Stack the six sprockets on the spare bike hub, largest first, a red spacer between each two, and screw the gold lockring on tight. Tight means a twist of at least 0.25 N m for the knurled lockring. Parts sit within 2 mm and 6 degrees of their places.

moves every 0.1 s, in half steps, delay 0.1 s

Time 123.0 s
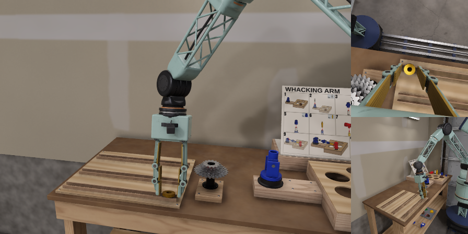C516 R496620457496598479402500519058e559450423

R500500500500500500460
R500500500500500500460
R500500500500500500460
R500500500500500500490
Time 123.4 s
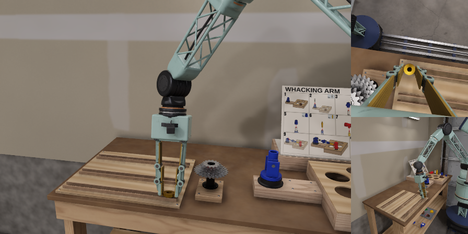C516 R496620457496598479402500519041e559451423

R500500500500500500490
R500500500500500500490
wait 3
R500496500
R500484500e502484501
R500468500e501468503
R500454500e502456501
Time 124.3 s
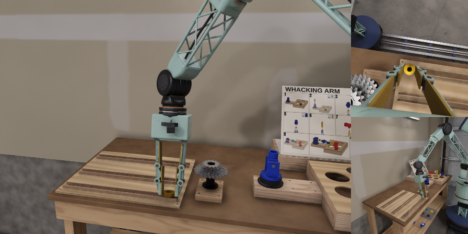C516 R496618457496598479402500519041e560447423

R500448500e505452498
R500452500e503456499
R500456500e502458501
R500460500e499460502
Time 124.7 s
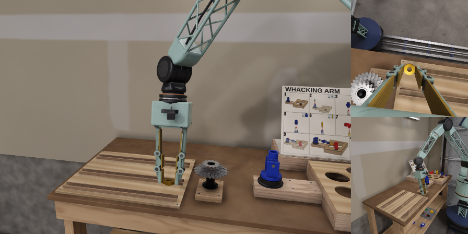C516 R496607457496598479402500519041e560437422

R500460500e499460502
R500460500e499458502
R500462500e499460502
R500470500e496464505
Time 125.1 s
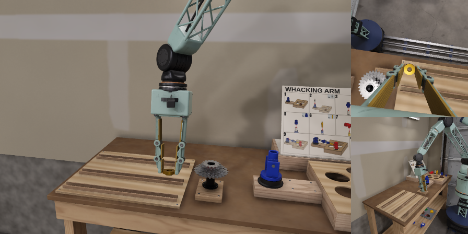C516 R496598457496598479402500519041e560428422

R500486500
hold
hold
hold
